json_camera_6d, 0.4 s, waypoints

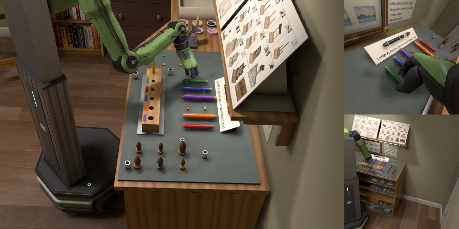R 92 -202 1745, 10 46 88, 37 80 -47, 28, tips 15 25 125, 24 68 126, 6 68 126, -10 41 66. Base. Camera 1972, 4 -71 -70
{"arm": {"position": [0.092, -0.202, 1.745], "rotation": [0.924, -0.372, 0.086, 0.367, 0.805, -0.467], "gripper": 0.028, "thumb": [0.015, 0.025, 0.125], "index": [0.024, 0.068, 0.126], "middle": [0.006, 0.068, 0.126], "ring": [-0.010, 0.041, 0.066]}, "base": [0.000, 0.000, 0.000]}

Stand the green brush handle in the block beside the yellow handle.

{"arm": {"position": [0.127, -0.188, 1.748], "rotation": [0.983, 0.088, 0.159, 0.022, 0.809, -0.587], "gripper": 0.027, "thumb": [0.015, 0.025, 0.125], "index": [0.024, 0.068, 0.126], "middle": [0.006, 0.068, 0.126], "ring": [-0.010, 0.041, 0.065]}, "base": [0.000, 0.000, 0.001]}
